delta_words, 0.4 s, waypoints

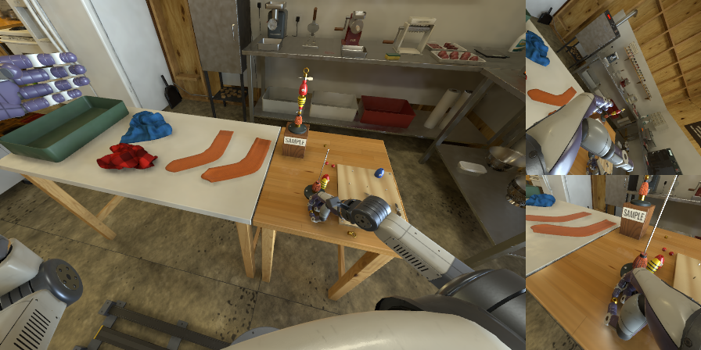R 165 590 368, -50 87 -2, -3 1 100, 2, tips 18 34 106, 18 58 108, 6 44 69, -10 40 62, -21 40 56. L -293 87 283, 97 -7 23, 22 -20 -96, 96, tips 15 12 123, 21 -106 124, 4 -106 125, -13 -107 122, -28 -104 102. Camera 1386, 0 73 69, 100 0 0

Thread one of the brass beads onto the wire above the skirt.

R up 15 close 2t500501499i500497499m500500499r500500499l500500500 L right 0
